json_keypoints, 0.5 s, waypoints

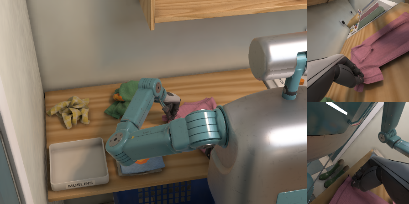R 245 109 33, -3 9 -100, -22 97 10, 0, tips 15 36 125, 21 50 125, 4 50 126. L 486 221 49, 0 1 -100, -54 84 1, 0, tips 15 -41 124, 22 -52 126, 4 -49 124. Base. Camera -805 561 1234, 75 -16 -64, -20 -98 1
{"right": {"points": [248.3, 98.4, 152.5, 247.4, 99.7, 32.0, 243.0, 119.1, 34.0], "thumb": [15.2, 36.1, 124.7], "index": [21.1, 49.7, 125.4], "middle": [4.2, 49.6, 125.8]}, "left": {"points": [486.2, 219.8, 168.9, 480.6, 229.6, 49.0, 491.5, 212.8, 48.8], "thumb": [14.9, -40.9, 124.2], "index": [21.9, -51.7, 125.9], "middle": [3.9, -49.4, 124.5]}, "base": [0.0, 0.0, 0.000]}

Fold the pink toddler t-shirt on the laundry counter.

{"right": {"points": [256.0, 65.4, 158.9, 249.9, 89.4, 41.1, 245.7, 108.1, 46.8], "thumb": [19.1, 71.0, 107.6], "index": [18.4, 26.0, 113.8], "middle": [5.1, 37.4, 118.8]}, "left": {"points": [500.3, 161.0, 201.6, 492.6, 184.1, 83.7, 499.7, 165.3, 81.2], "thumb": [19.4, -73.2, 107.1], "index": [18.4, -28.5, 113.8], "middle": [4.9, -39.5, 118.8]}, "base": [-0.1, -0.1, 0.000]}
